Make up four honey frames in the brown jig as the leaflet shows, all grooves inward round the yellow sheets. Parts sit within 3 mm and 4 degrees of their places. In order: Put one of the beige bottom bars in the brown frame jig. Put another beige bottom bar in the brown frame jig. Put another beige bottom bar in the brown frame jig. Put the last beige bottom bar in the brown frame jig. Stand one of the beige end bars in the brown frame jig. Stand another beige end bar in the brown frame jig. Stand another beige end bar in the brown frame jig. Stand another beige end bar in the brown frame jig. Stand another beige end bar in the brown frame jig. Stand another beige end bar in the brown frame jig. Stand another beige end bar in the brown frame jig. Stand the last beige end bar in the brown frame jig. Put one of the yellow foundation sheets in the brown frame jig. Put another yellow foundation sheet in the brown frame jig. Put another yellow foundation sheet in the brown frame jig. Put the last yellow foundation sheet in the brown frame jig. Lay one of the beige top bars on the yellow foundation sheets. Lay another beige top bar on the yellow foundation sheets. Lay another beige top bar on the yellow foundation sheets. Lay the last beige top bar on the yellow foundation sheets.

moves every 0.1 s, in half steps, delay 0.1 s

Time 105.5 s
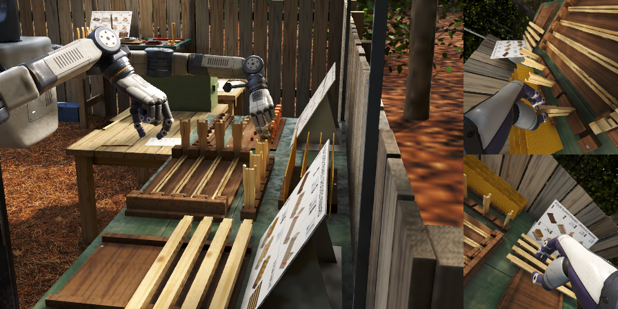C517 R453588565500600500598500481028t515525624i524568626m506568625r490540566l479539559e382558503 L527623685534594493518500598004t515464624i523445625m506445626r491460562l479461556e440572725

hold
Lm500511495
hold
hold
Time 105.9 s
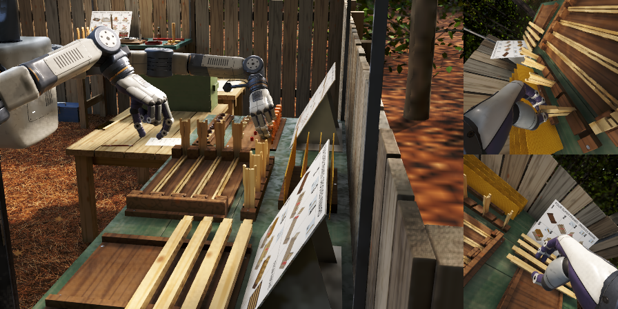C517 R453588565500600500598500481028t515525624i524568626m506568625r490540566l479539559e382558503 L527623685534594493518500598004t515464624i523445625m508445626r491460561l480462554e440572725

hold
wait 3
L500488500
L500472500
L496446500
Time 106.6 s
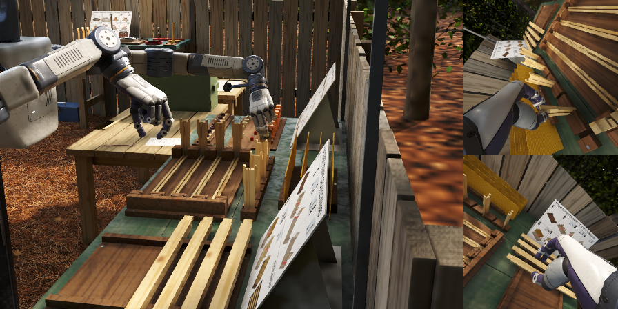C517 R453588565500600500598500481028t515525624i524568626m506568625r490540566l479539559e382558503 L527621685534594494518500598004t515464625i523445625m508445626r491460561l480462554e440571726

L485432501
Re500500500 L454438502e468466563
L422458503e448476592
L404478482e441484589
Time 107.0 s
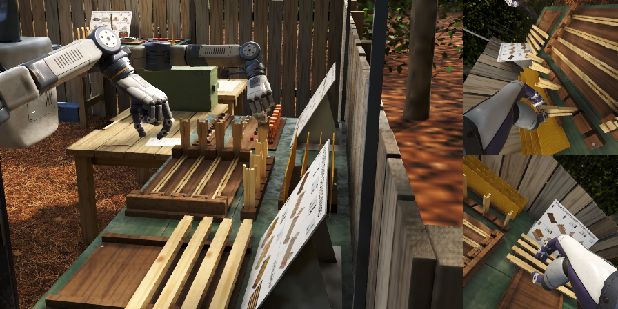C517 R453588565500600500598500481028t515525624i524568626m506568625r490540566l479539559e382558502 L521610685534594494518500598004t515464624i523445625m508445626r491460561l480462554e434565737

L402488453e450492568
L406500428e467492540
L418500415
L418506412
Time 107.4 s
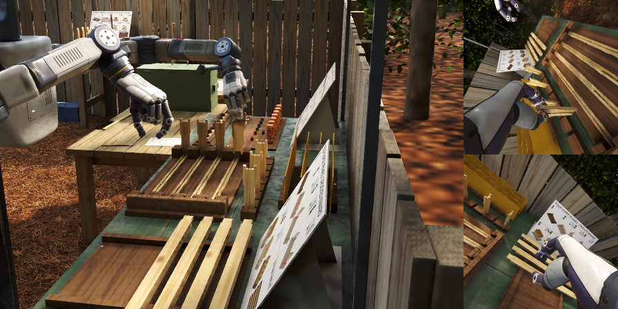C517 R453588565500600500598500481028t515525624i524568626m506568625r490540566l479539559e382559503 L502608675534594494518500598004t515464624i523445625m508445626r491460561l480462554e426563747

L421498413
L418502415e503484496
L420502416
L418502412
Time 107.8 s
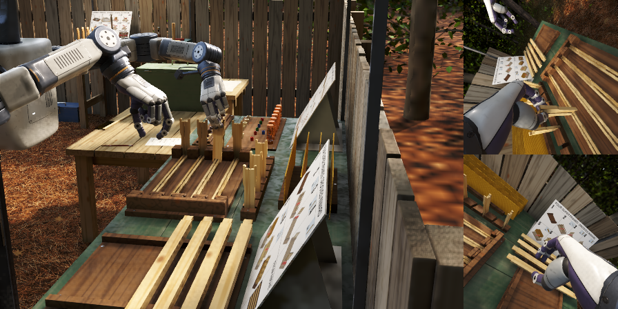C517 R453588565500600500598500481028t515525624i524568626m506568625r490540566l479539559e382558503 L485608657534594494518500598004t515464624i523445625m508445626r491460561l480462554e426560746

L421504413
L421504413e522480470
L421504413e526472461
L418502412500502500500
